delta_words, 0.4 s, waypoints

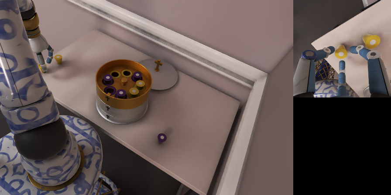R -355 621 645, 0 100 1, 100 0 0, 43, tips 0 -29 146, 26 15 146, -25 14 146. Base. Camera 664, 11 77 63, 99 -14 0

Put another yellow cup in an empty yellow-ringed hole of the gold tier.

R down 5 tipaway 0 close 15t500507500i494496499m507496499 B500500500
